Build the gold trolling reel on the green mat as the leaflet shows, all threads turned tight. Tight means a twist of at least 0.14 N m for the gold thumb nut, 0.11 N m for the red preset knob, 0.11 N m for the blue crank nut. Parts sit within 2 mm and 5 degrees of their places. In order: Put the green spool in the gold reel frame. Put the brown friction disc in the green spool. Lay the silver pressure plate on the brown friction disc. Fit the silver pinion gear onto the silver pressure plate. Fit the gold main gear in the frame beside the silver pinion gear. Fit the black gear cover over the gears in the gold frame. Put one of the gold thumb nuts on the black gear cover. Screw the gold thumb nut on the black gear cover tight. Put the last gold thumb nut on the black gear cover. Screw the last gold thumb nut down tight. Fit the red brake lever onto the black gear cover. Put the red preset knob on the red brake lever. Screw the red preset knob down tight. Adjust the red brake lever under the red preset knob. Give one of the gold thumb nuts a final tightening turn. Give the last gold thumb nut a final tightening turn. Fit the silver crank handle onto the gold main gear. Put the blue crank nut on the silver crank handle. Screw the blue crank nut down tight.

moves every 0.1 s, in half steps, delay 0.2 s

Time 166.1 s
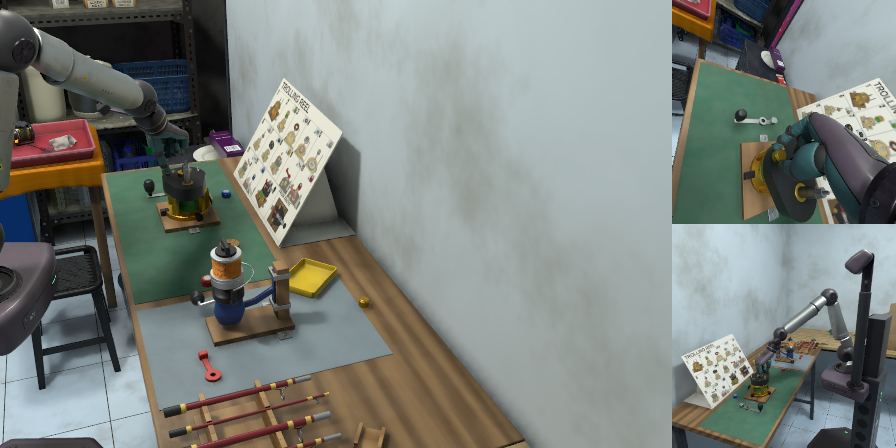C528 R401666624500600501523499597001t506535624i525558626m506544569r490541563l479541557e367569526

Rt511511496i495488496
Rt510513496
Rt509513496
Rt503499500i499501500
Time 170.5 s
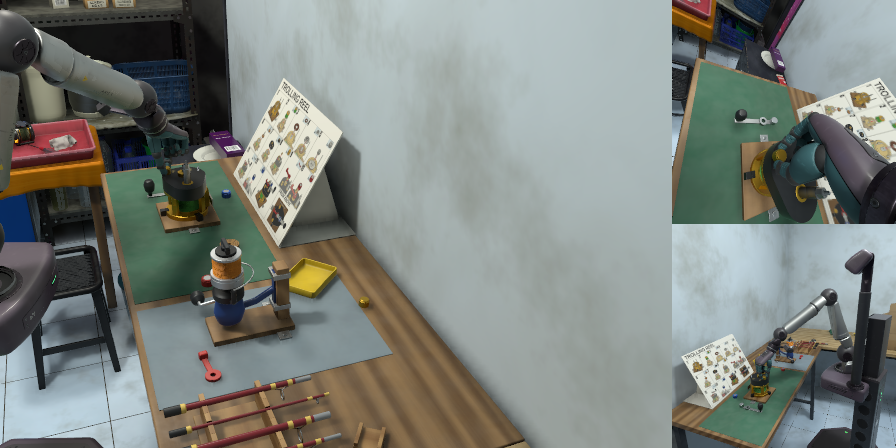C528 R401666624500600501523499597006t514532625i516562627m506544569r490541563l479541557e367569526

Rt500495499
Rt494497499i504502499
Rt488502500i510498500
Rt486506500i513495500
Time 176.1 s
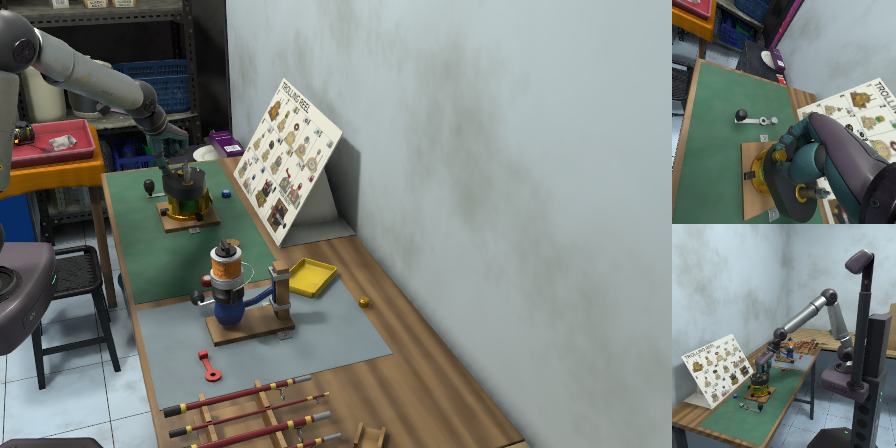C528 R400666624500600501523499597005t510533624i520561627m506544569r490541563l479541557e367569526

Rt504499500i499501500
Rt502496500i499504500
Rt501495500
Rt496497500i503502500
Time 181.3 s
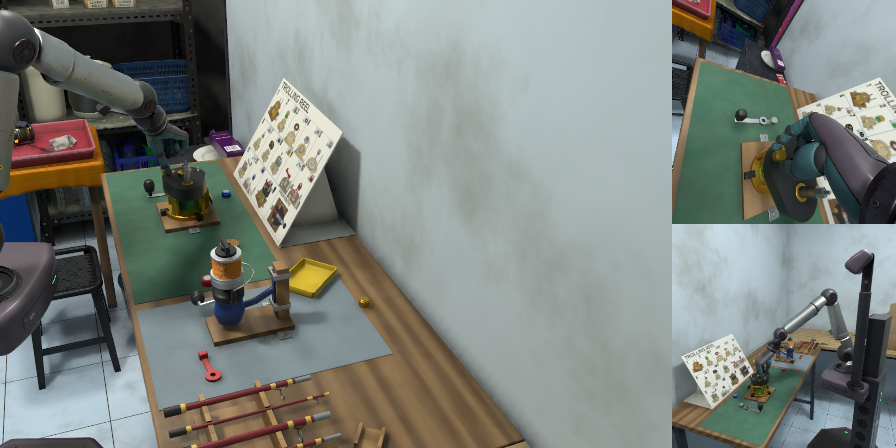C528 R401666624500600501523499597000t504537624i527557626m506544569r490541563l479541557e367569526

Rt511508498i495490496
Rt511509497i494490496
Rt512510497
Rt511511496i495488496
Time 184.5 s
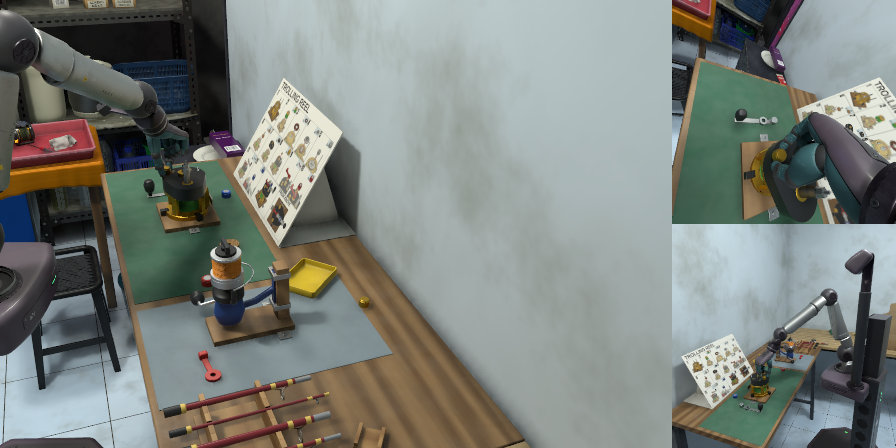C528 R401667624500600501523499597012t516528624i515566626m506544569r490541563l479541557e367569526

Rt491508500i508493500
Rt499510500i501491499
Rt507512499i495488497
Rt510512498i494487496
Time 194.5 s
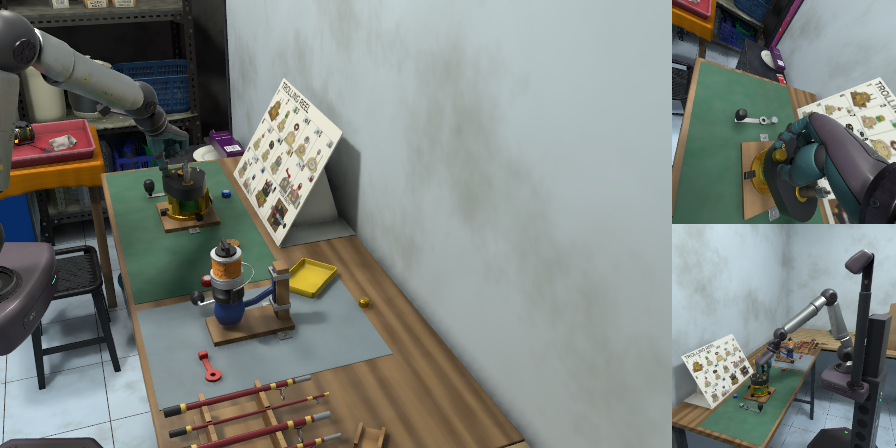C528 R401667624500600501523499597005t502532624i529560626m506544569r490541563l479541557e367570526

Rt510512498i494487497
Rt511507499i495491497
Ri495491497
Rt511507498i495491496
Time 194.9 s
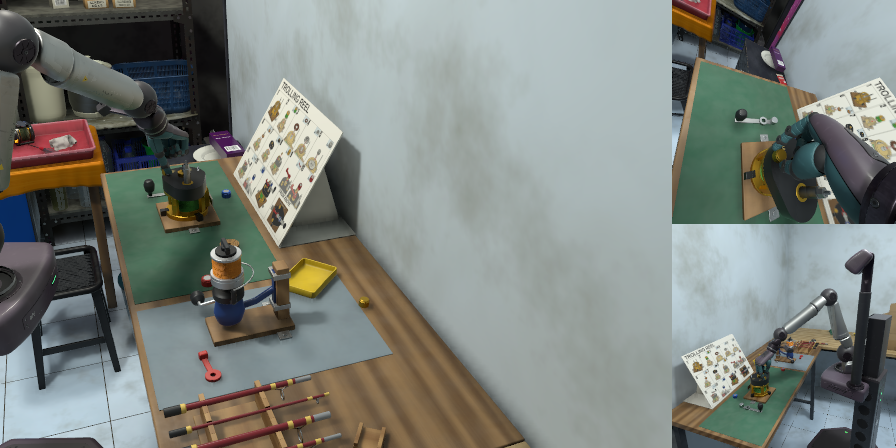C528 R401667624500600501523499597000t505537624i527557627m506544569r490541563l479541557e367570526

Ri495490496
Rt511510497i495490496
Rt511511496i494489495
Rt511512496
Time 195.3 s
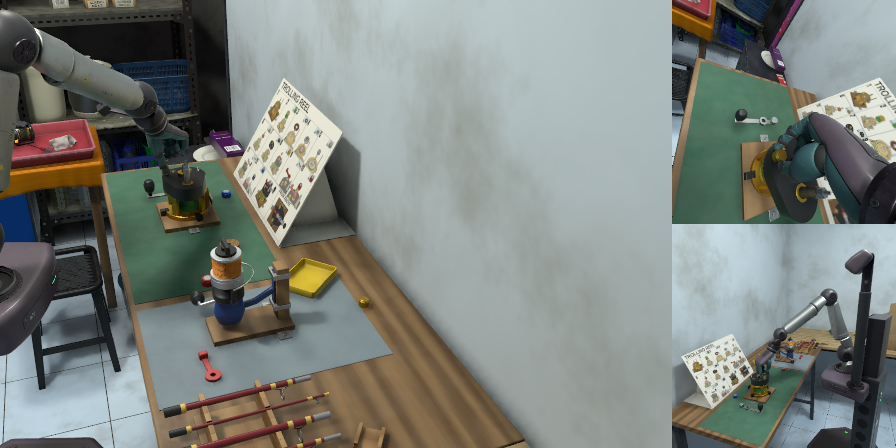C528 R401667624500600501523499597003t507534624i523559627m506544569r490541563l479541557e367570526

Rt510512496i497487496
Rt509513496
Rt504499500i499501500
Rt502496500i499503500
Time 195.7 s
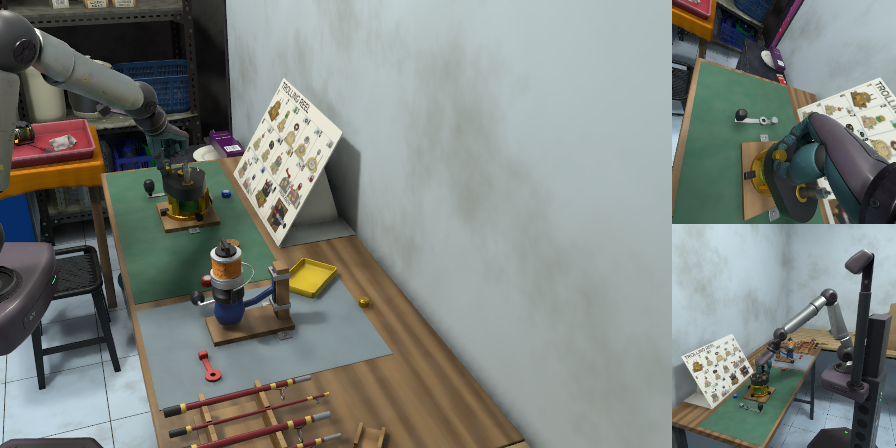C528 R401667624500600501523499597006t515532625i516562627m506544569r490541563l479541557e367570526

Rt500495499i499504499
Rt495497499i503502499
Rt490500500i509499500
Rt486505500i513496500
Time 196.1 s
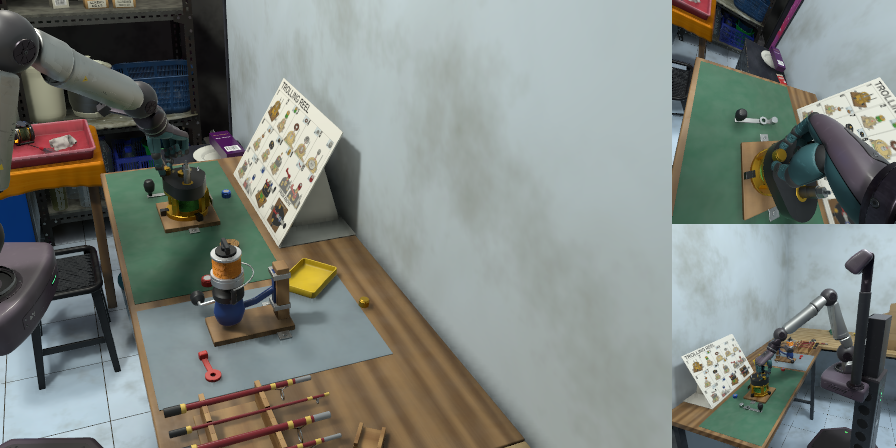C528 R401667624500600501523499597012t515528624i515565626m506544569r490541563l479541557e367570526

Rt488507500i511494500
Rt496508500i504492499
Rt504511499i497489498
Rt510512499i494487497
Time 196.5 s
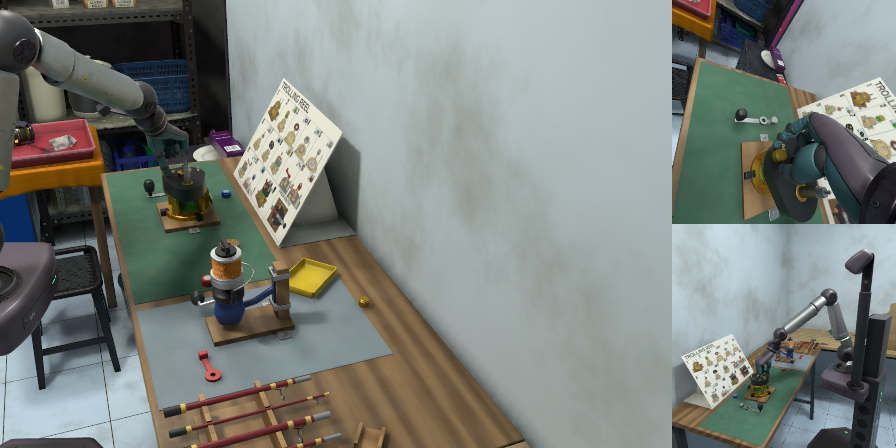C528 R401667624500600501523499597003t501534624i529560626m506544569r490541563l479541557e367570526

Rt511508499i495490497
Ri495491497
R499500497t510508498
Rt511508498i495490496
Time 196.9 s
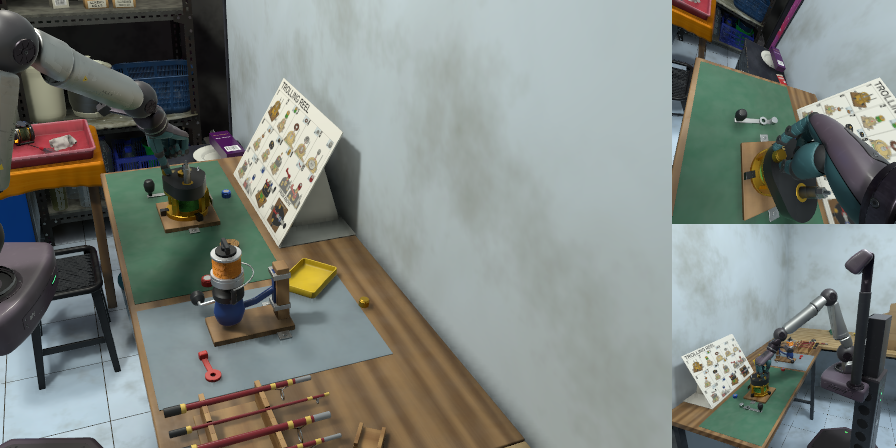C528 R401667624500600501523499597000t505536624i526557627m506544569r490541563l479541557e367570526

Rt512509497i495490496
Ri495489495
Rt512511496i495489496
Ri496488496
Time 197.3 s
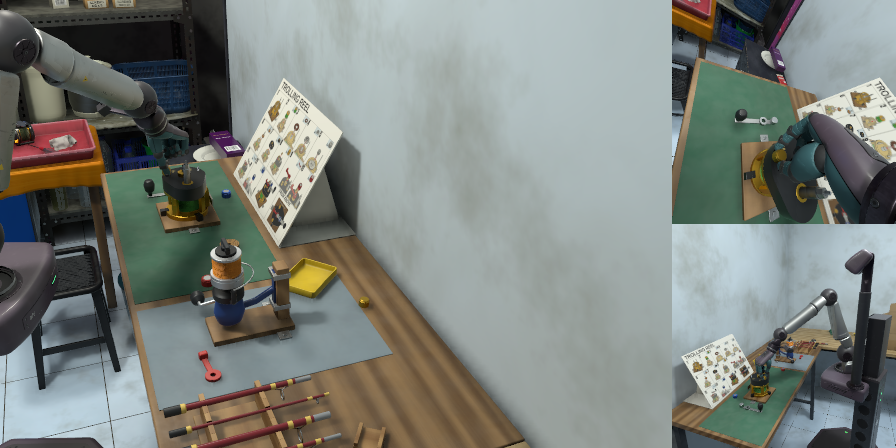C528 R401667624500600501523499597004t508533624i522560627m506544569r490541563l479541557e367570526

Rt510513496
Rt504500500i497500500
Rt503497500i499502500
Rt502495499i499504499
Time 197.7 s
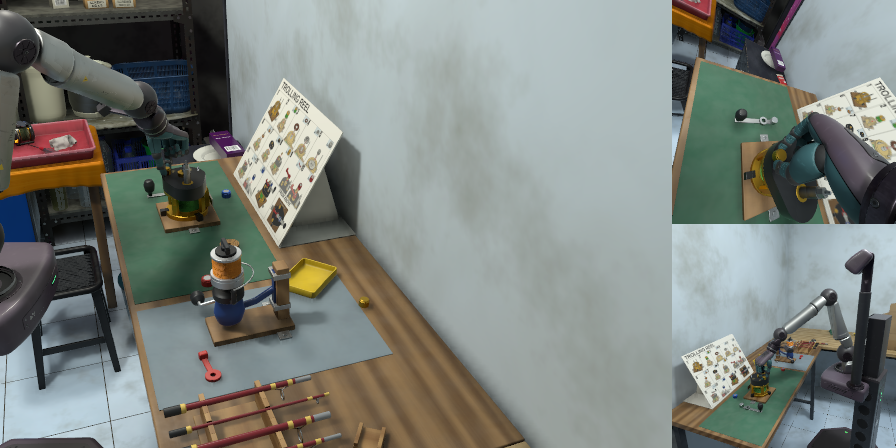C528 R401667624500600501523499597006t515532625i516562627m506544569r490541563l479541557e367570526

Rt498496499i501503499
Rt492499500i507501500
Rt487503500i512497500
Rt486507500i512494500
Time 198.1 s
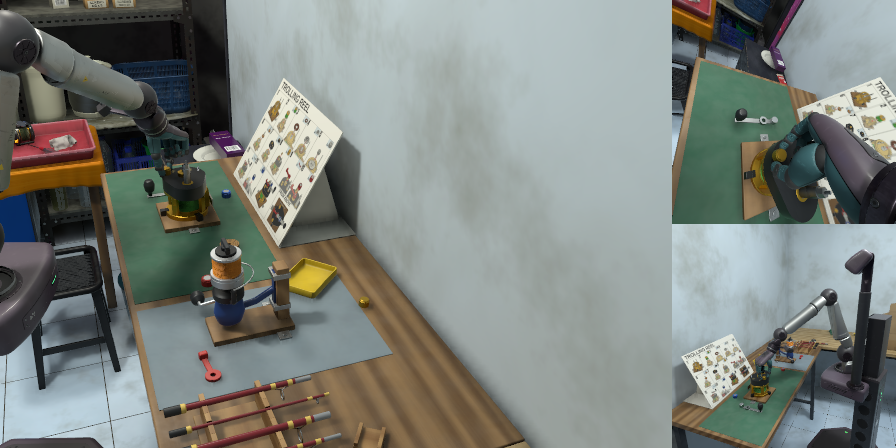C528 R401667624500600501523499597013t514527624i517566626m506544569r490541563l479541557e367570526

Rt492508500i507493500
Rt501510500i500491499
Rt509512499i495487497
Rt510512498i493487496
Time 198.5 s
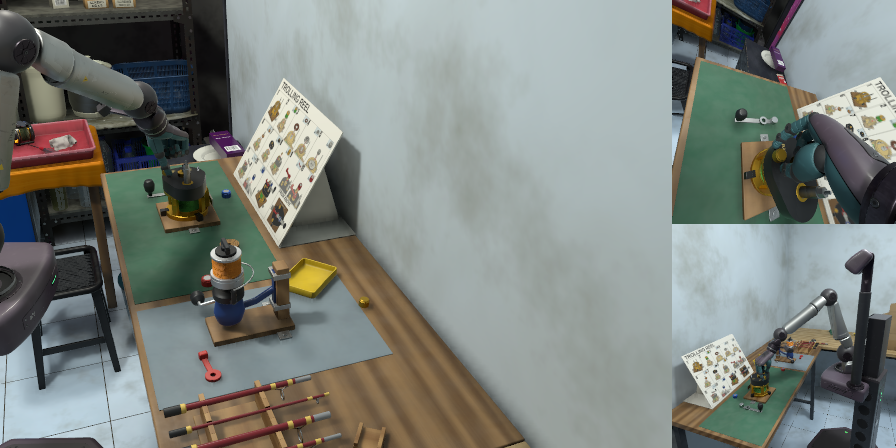C528 R401667624500600501523499597001t502536624i529558626m506544569r490541563l479541557e367570526

Rt511507499i495490497
Rt510507498i495491496
Rt511507498i495491496
Rt511508497
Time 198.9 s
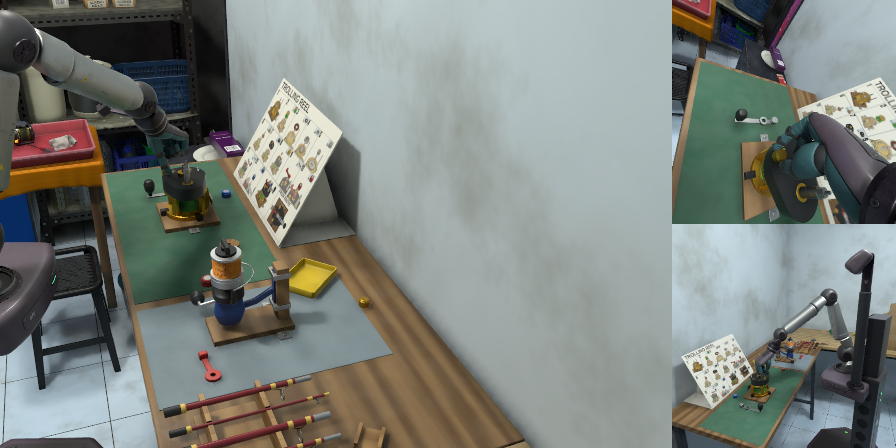C528 R401667624500600501523499597000t505536624i526558627m506544569r490541563l479541557e367570526

Rt512509497i495490496
Ri495489495
Rt511512496i496488496
hold
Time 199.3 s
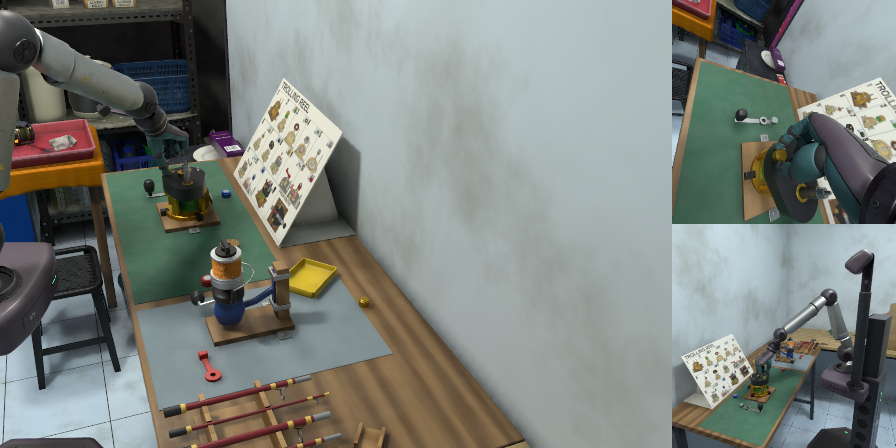C528 R401667624500600501523499597005t510533624i520561627m506544569r490541563l479541557e367570526

hold
Rt503498500i498501500
Rt502495500i498504500
Rt501495499
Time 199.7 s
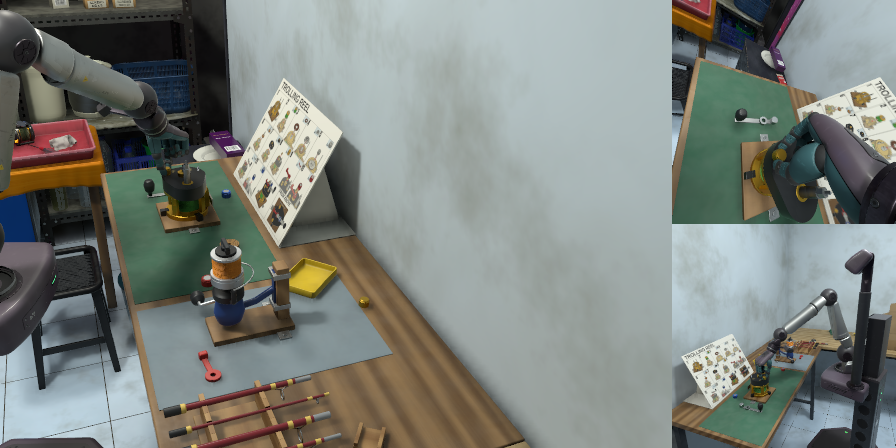C528 R401667624500600501523499597007t515532625i516562627m506544569r490541563l479541557e367570526

Rt495497499i504502499
Rt489501500i510498500
Rt486506500i513495499
Rt490508500i510493500
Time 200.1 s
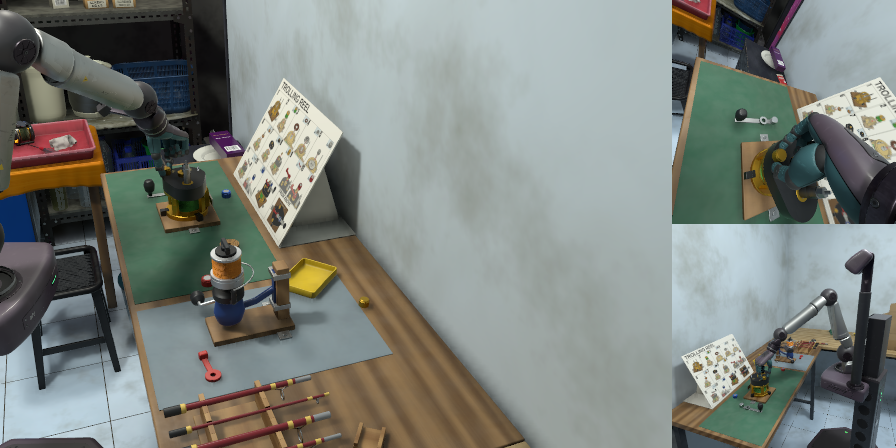C528 R401667624500600501523499597012t511528624i520565626m506544569r490541563l479541557e367570526

Rt498509500i503492499
Rt505511499i496489498
Rt509512498i493487496
Rt510507499i494490497
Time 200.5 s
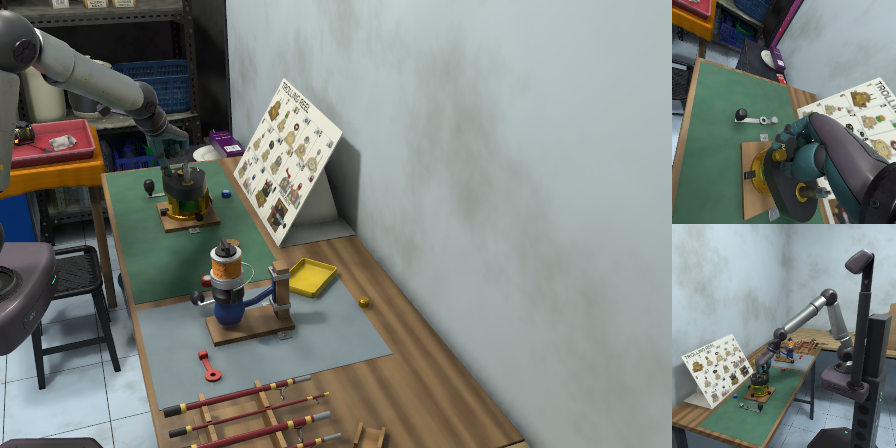C528 R401667624500600501523499597000t503537624i528557626m506544569r490541563l479541557e367570526

Rt510507499i495491497
Rt511507498
Rt511508498i496490496
Rt511509497i495490496
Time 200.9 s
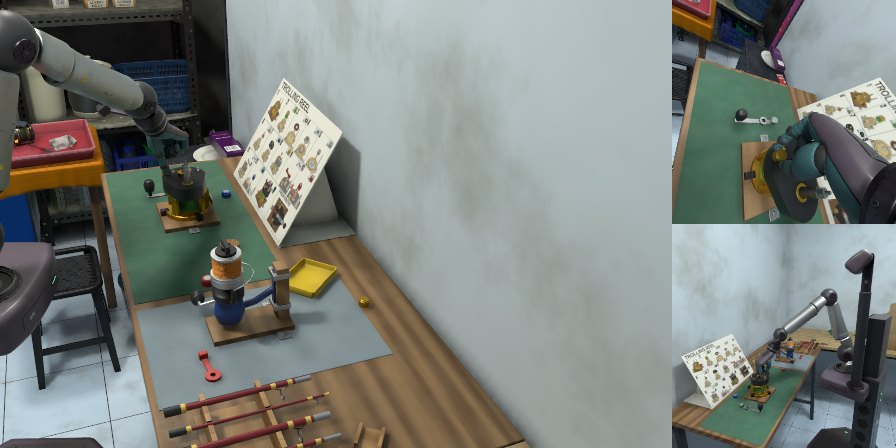C528 R401667624500600501523499597001t506535624i524558627m506544569r490541563l479541557e367570526

Rt511510496i495489495
Rt511511496i495488495
Rt510513496i497487496
hold
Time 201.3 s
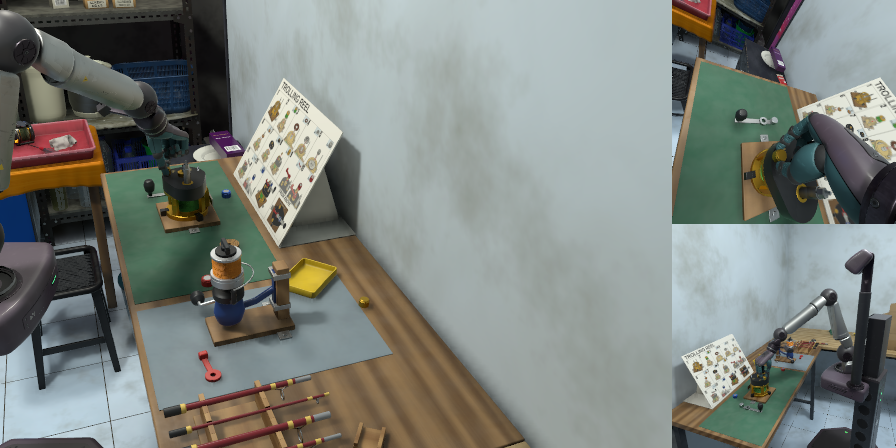C528 R401667624500600501523499597005t511532624i519561627m506544569r490541563l479541557e367570526

Rt504500500i499500500
Rt502496500i499503500
Rt501495499i499504499
Rt497497499i502502499
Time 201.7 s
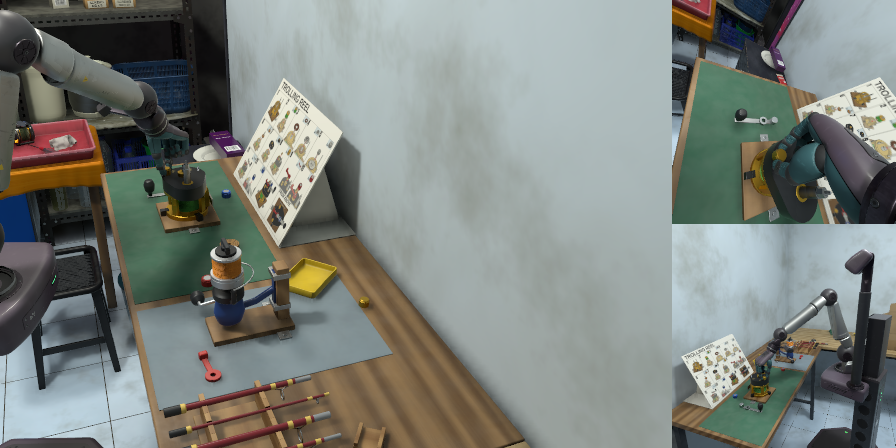C528 R401667624500600501523499597008t516531625i515563627m506544569r490541563l479541557e367570526

Rt491500500i508500500
Rt486504500i512496500
Rt487507500i512494500
Rt494508500i505493499
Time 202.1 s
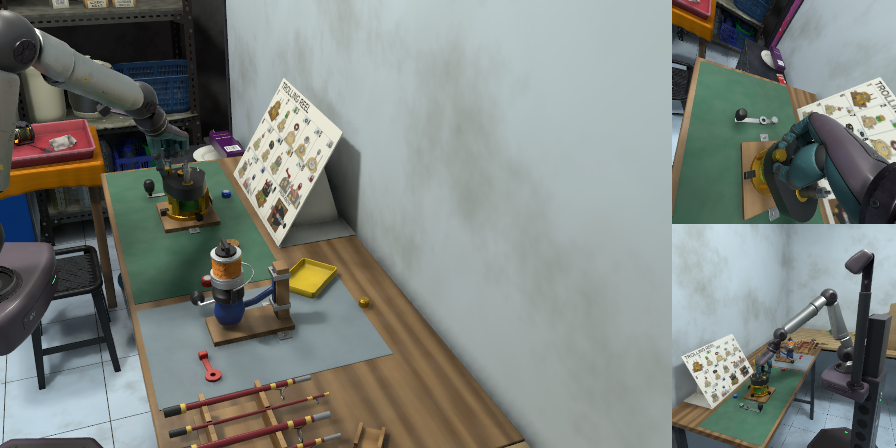C528 R401667624500600501523499597011t508529624i523564627m506544569r490541563l479541557e367570526

Rt503510499i498490498
Rt509512499i494487497
Rt512508499i495490497
Ri495491497
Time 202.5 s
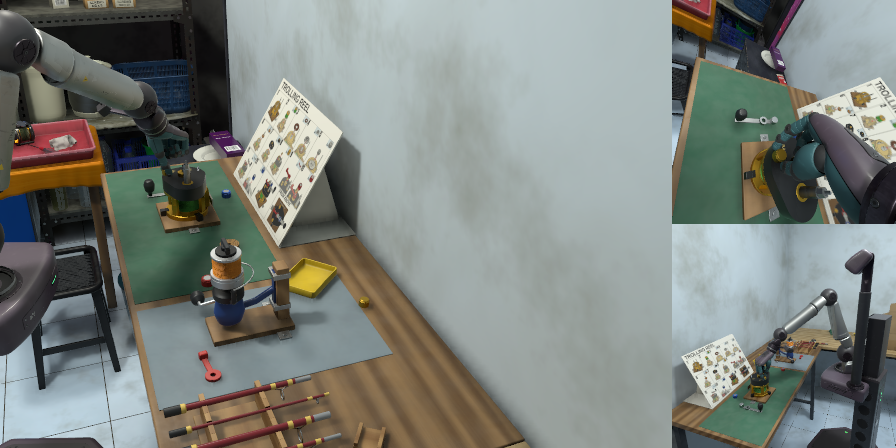C528 R401667624500600501523499597000t503537624i527557626m506544569r490541563l479541557e367570526

hold
Rt510508498i495491496
Rt511509497i495490496
Rt512510497i495490496
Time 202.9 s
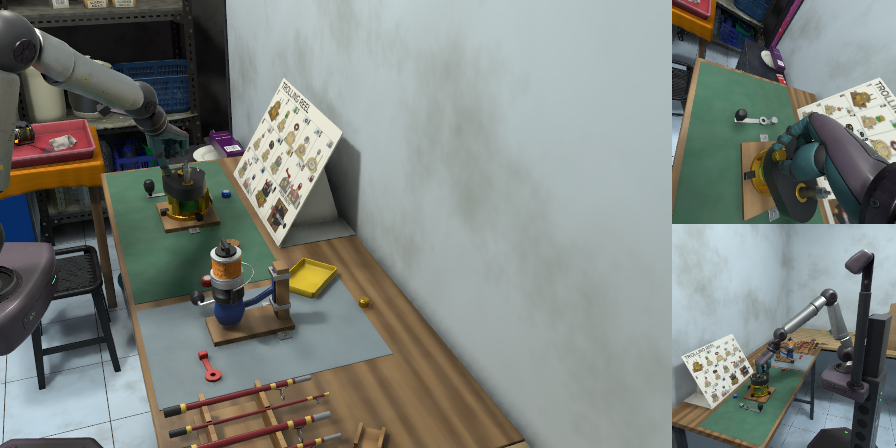C528 R401667624500600501523499597001t506535624i524558627m506544569r490541563l479541557e367570526

Rt512511496i495489496
Rt511512496i496488496
Rt510513496
Rt505500500i498500500
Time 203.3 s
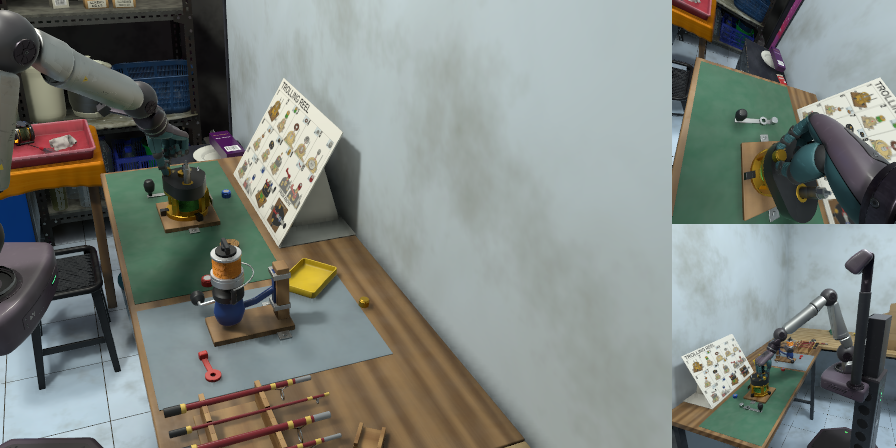C528 R401667624500600501523499597006t512532625i518562627m506544569r490541563l479541557e367570526

Rt503498500i499502500
Rt502495499i499504499
Rt499496499i500503499
Rt493498500i505501500
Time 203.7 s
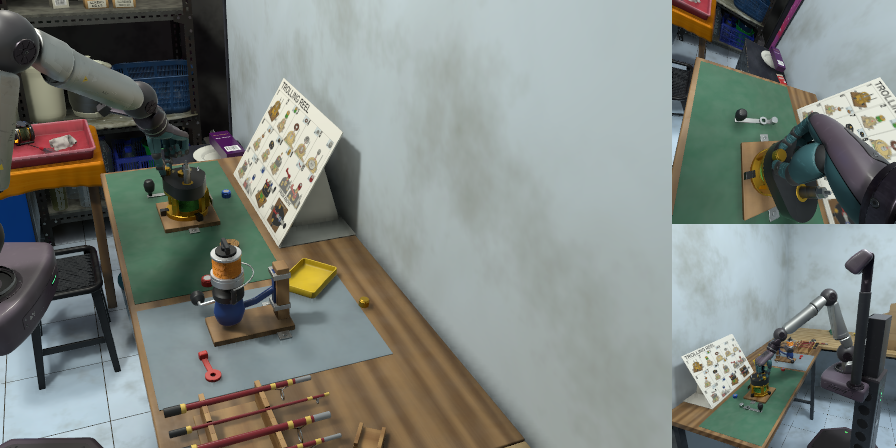C528 R401667624500600501523499597009t516530625i515564627m506544569r490541563l479541557e367570526

Rt488502500i511498500
Rt486506500i513494500
Rt491508500i509493500
Rt499509500i501491499
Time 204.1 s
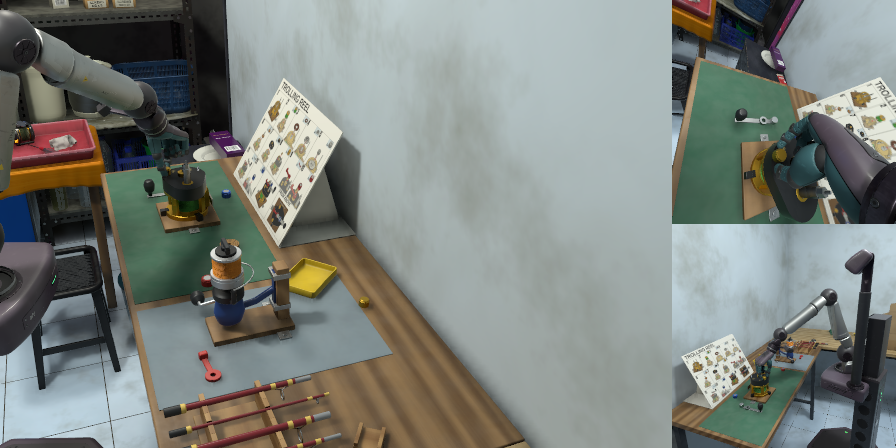C528 R401667624500600501523499597009t505530624i526563626m506544569r490541563l479541557e367570526

Rt507512499i495488497
Rt510512498i493487496
Rt511507499i495491497
Ri495491497
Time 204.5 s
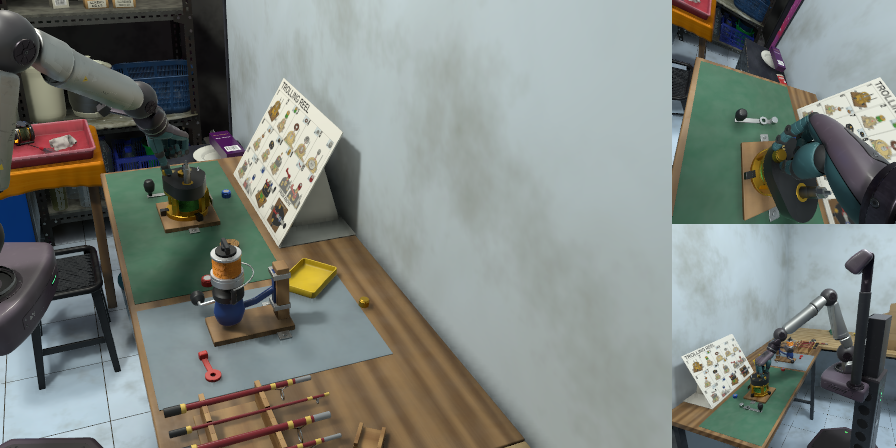C528 R401667624500600501523499597000t504537624i527557626m506544569r490541563l479541557e367570526

Rt511507498
Rt511508497i495490496
Rt511510497i495490496
Rt511511496i494489495
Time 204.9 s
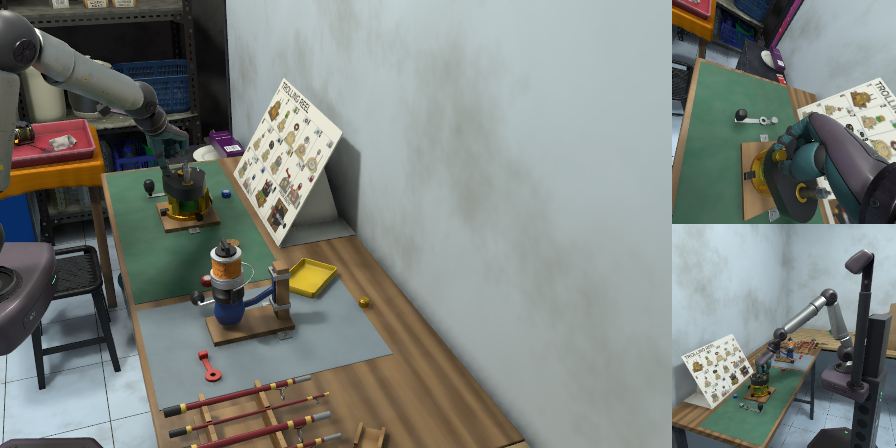C528 R401667624500600501523499597002t507535624i524559627m506544569r490541563l479541557e367570526

Rt511512496
Ri497487496
Rt508513496
Rt503499500i499501500
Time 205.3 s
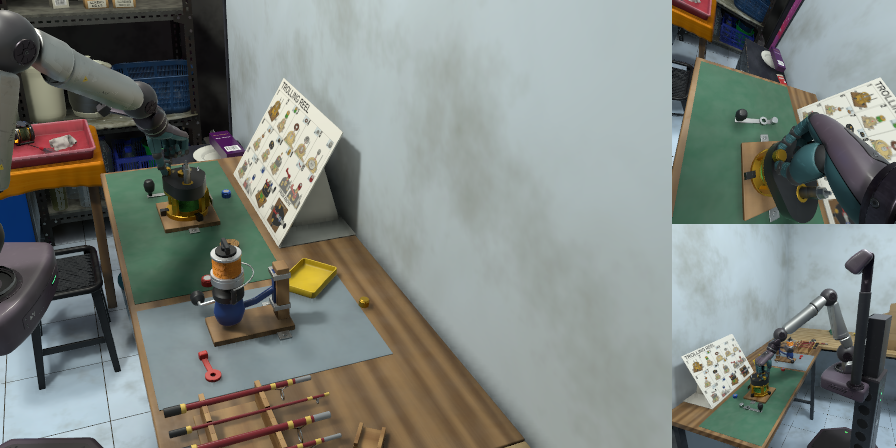C528 R401667624500600501523499597006t513532625i516562626m506544569r490541563l479541557e367570526

Rt502496500i500503500
Rt501495499i500504499
Rt496497499i504502499
Rt490500500i509499500
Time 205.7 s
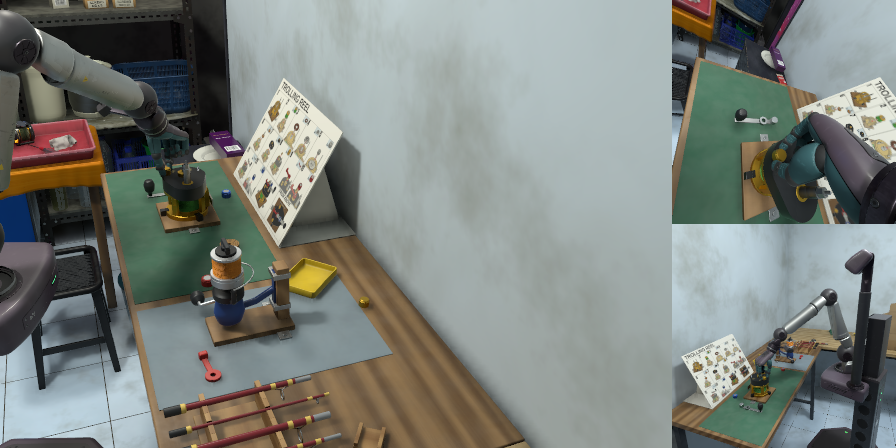C528 R401667624500600501523499597010t517529624i515565626m506544569r490541563l479541557e367570526

Rt485505500i512496500
Rt488507500i511494500
Rt495509499i504492499
Rt504511499i497489498
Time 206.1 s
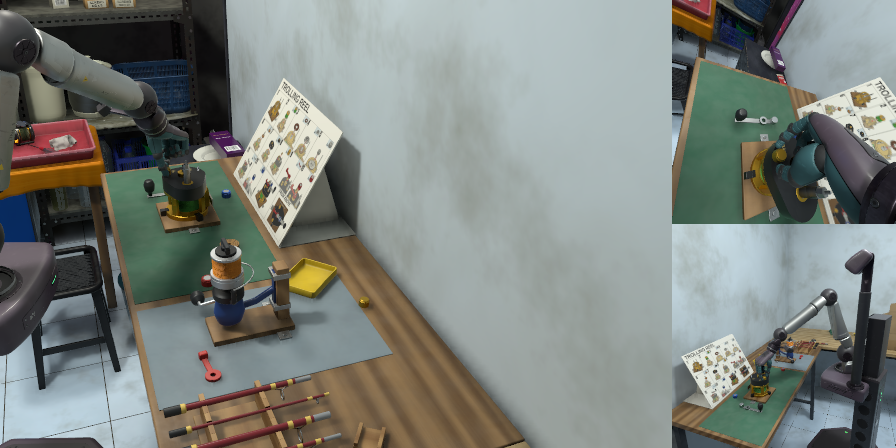C528 R401667624500600501523499597007t503531624i527562626m506544569r490541563l479541557e367570526

Rt510512499i494487497
R499500497t511508500i494490498
Rt511507499i495491497
Ri495491496
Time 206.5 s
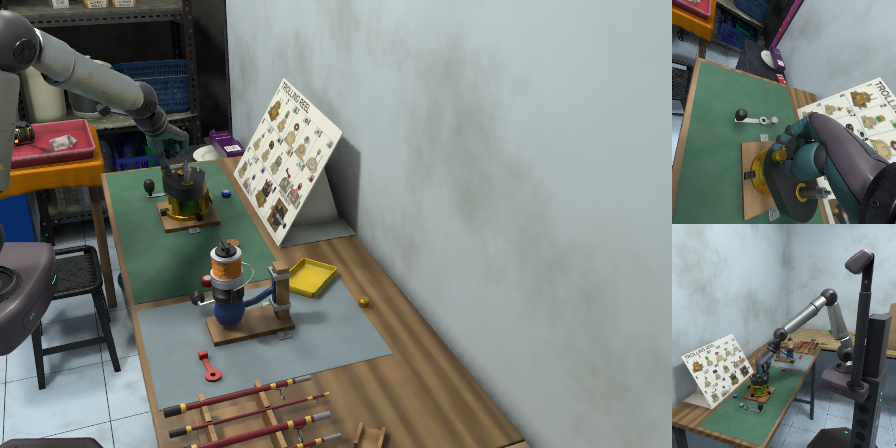C528 R401667624500600501523499597000t504537624i527557627m506544569r490541563l479541557e367570526

Rt511508498i495490496
Rt511509497i495490496
Rt512510497i495489496
Rt512511496i496488496
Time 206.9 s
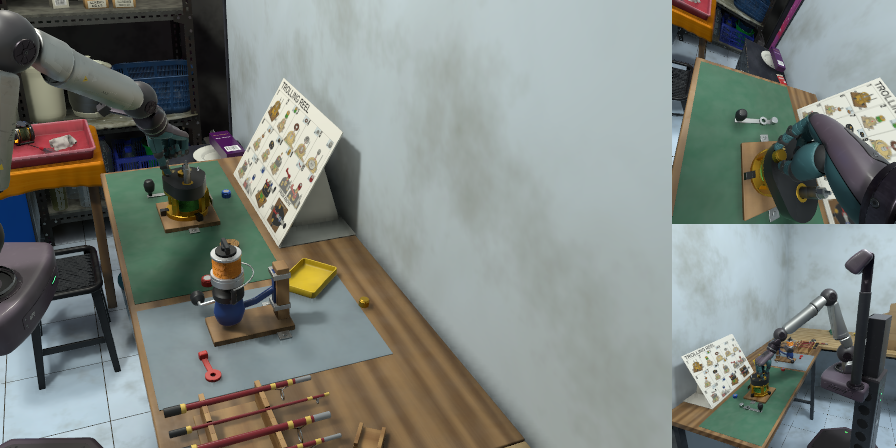C528 R400667624500600501523499597003t506534624i522559627m506544569r490541563l479541557e367570526

Rt511512496i496488496
Rt510513496
Rt505500499i498500499
Rt503497500i499503500
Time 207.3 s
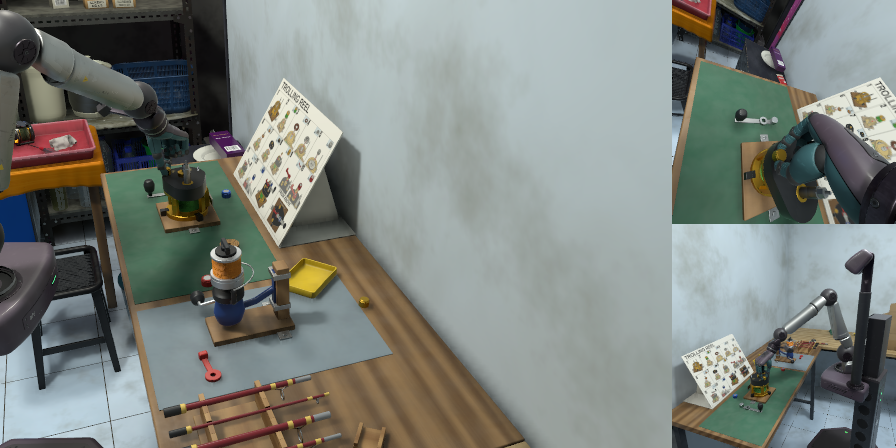C528 R401667624500600501523499597006t514532625i516562627m506544569r490541563l479541557e367570526

Rt501495500i499504500
Rt497496500i501503500
Rt492499500i507501500
Rt487503500i512497500
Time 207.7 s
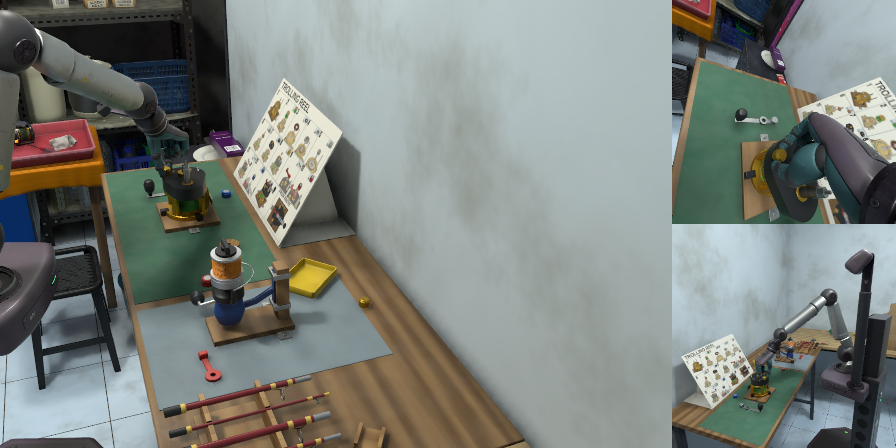C528 R401667624500600501523499597012t516528624i515565627m506544569r490541563l479541557e367570526

Rt487507500i513494500
Rt492508499i507493499
Rt501510499i500491498
Rt508512499i494488497
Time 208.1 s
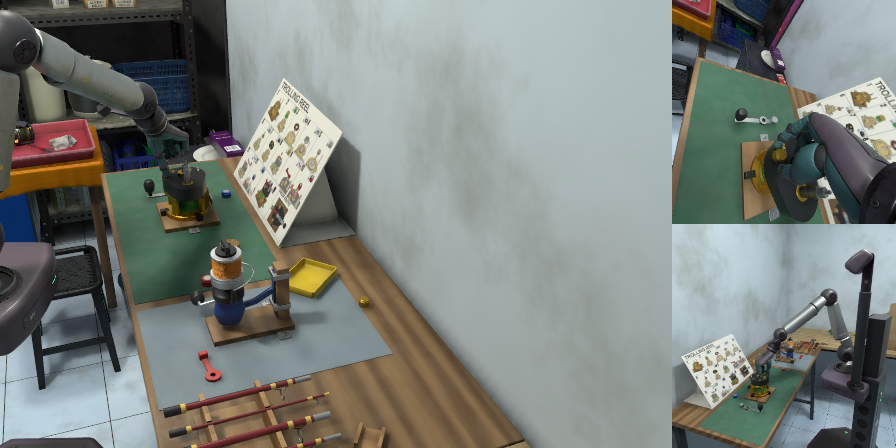C528 R401667624500600501523499597004t502533624i529560627m506544569r490541563l479541557e367570526

Rt510512498i494487496
Rt511507499i495490497
Ri495491497
Rt511507498i495491496
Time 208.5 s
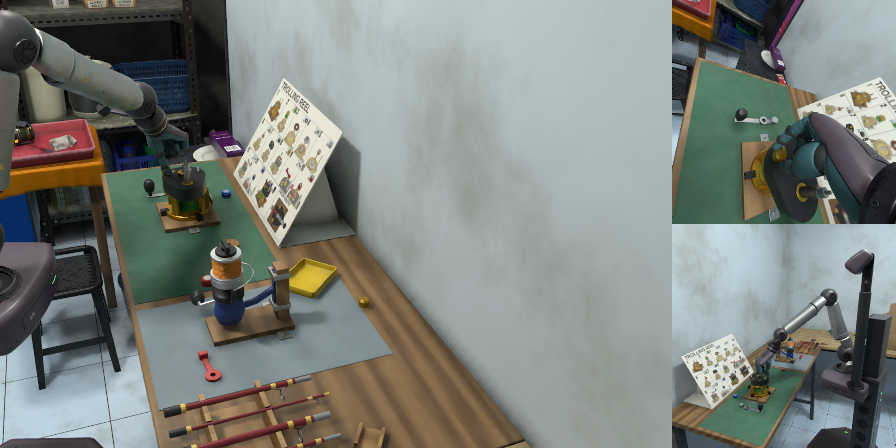C528 R401667624500600501523499597000t504537624i527557626m506544569r490541563l479541557e367570526

Ri494490496
Rt512509497
Rt512510496i495489495
Rt511512496i496488496
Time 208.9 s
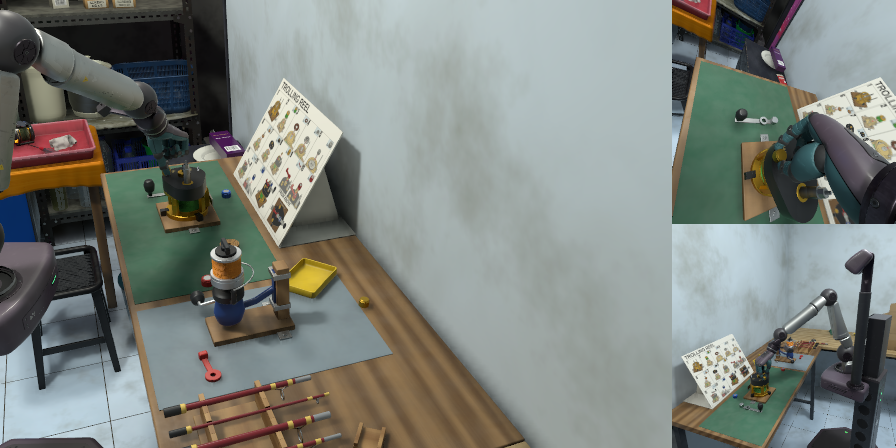C528 R400667624500600501523499597003t507534624i522560627m506544569r490541563l479541557e367570526

Rt509513496
Rt507513496
Rt503498500i499501500
Rt502495500i499504500
